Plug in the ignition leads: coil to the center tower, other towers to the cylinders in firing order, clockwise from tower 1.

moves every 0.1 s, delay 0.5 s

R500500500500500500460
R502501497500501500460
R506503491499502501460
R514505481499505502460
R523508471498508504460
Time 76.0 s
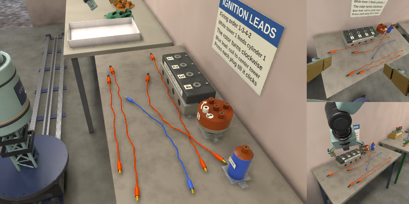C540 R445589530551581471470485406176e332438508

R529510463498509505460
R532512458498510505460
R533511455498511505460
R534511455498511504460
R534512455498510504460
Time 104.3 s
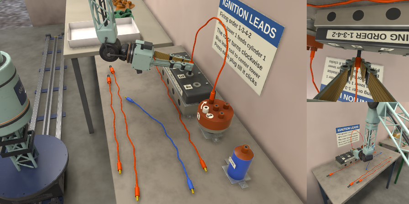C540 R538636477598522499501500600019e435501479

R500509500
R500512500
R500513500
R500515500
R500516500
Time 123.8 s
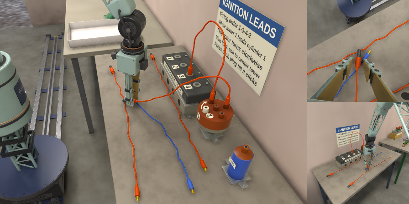C540 R477666455495600502536500593039e417483466

hold
hold
hold
hold
hold
hold
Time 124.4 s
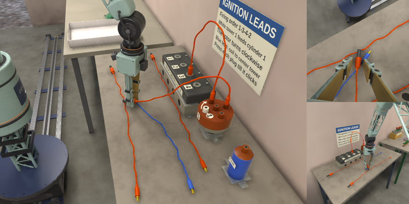C540 R477667455495600502536500593039e418483466

hold
R500494500500500499500
R500487500499499497500
R500475500497498492500
R501467500496497486500
R503462501495496483500
R506463501495495483500
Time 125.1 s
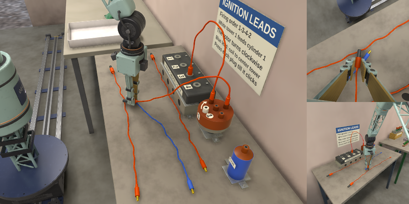C540 R477667455495600502536500593019e418483466

R511467501496495484500
R516470500497496483500
R519474500497496482500
R521478501496496482500
R525480501496496482500
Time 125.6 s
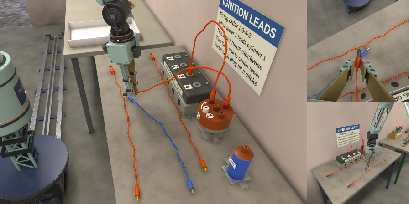C540 R478653455514599497532499595019e404470470

R531482501496496482500
R537484501497495482500
R541486501497495481500
R543487500497495481500
R543488501497495481500
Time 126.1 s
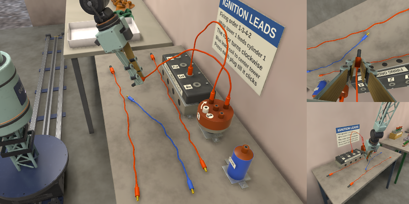C540 R486638456544589492523497597019e390460473

R544490501497495480500
R546494501497495480500
R547498500498495480500
R546502500498495480500
R544508500498496481500
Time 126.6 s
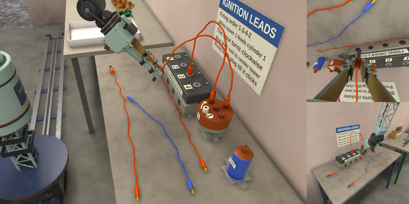C540 R506629456570570492514498599019e395463472

R539513500499496483500
R529513500500497488500
R517510499500499493500
R507506500
hold
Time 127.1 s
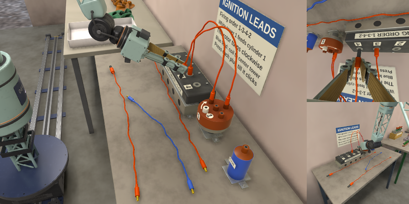C540 R530626456590544496505500600019e413478468

hold
hold
R501504500
R500507500
R500509500
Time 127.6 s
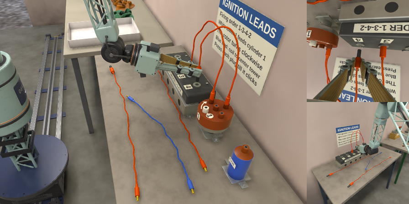C540 R543630456596527499501500600019e428494464

R500508500
R500507500
R500506500
R500505500
R500505500
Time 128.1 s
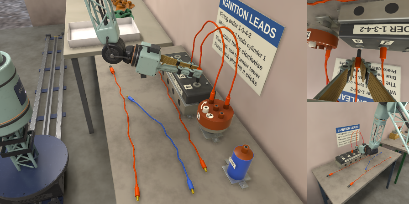C540 R543632456596528498502500600019e429495464

hold
hold
R500500500
R500501500500499501500
R500500500
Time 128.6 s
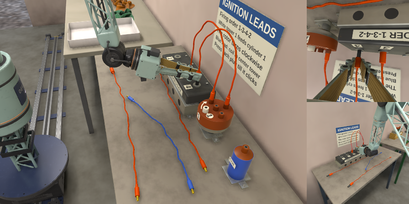C540 R543635456596528498502500600019e431498464

R500500499500500500500
R500500500
hold
R500501500
R500505500
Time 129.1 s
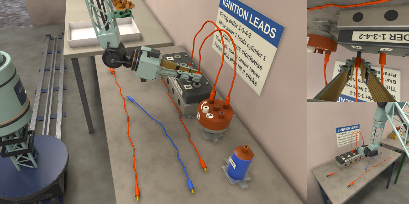C540 R543636456596528499501500600019e431499463

R500509500
R500511500
R500513500
R500515500
R500517500
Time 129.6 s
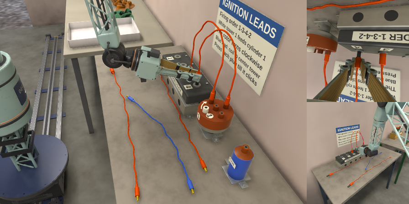C540 R543637456596528499501500600019e431499463

R500520500
R500521500
R500518500
hold
hold
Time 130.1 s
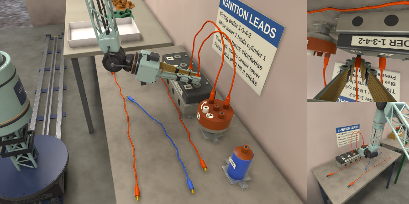C540 R543640456596526499501500600019e434503463

hold
R500510500
R500503500
R500500500
R500498500
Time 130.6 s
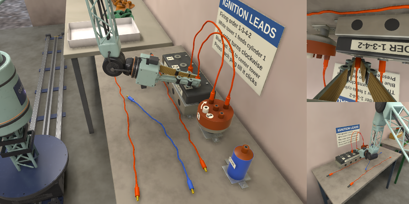C540 R543642456597524499501500600019e437507462

R500498500
hold
hold
R500500500500500500512
R500501500
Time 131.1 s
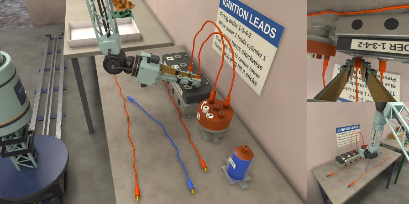C540 R543642456596527499501500600019e435505462

R499501500
R497501500
R492499500500500501500
R487497500500500502500
R477493500497499504500
R469491499494498507500
R466491496490497510503
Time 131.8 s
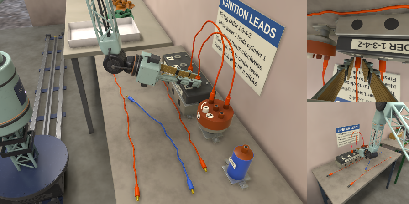C540 R543642456596527499501500600032e435504463

R468493493487496512500
R470494488486495513500
R471494484486495513500
R473497479486495513500
R475498475486494512500
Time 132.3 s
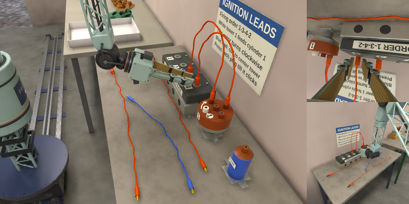C540 R536640456595531499500503600031e429497462

R478499472486494512500
R480499469485494513500
R483501468485494513500
R485501465486494512500
R489502465487494512500
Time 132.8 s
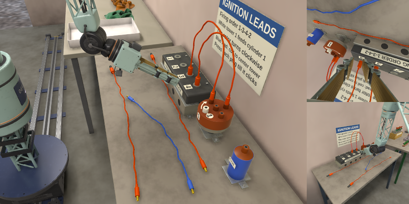C540 R518637449586551496488528595035e414480461

R490502464487494513500
R492502464487493513500
R493503463487493513500
R496503463487492512500
R499502463488492512500
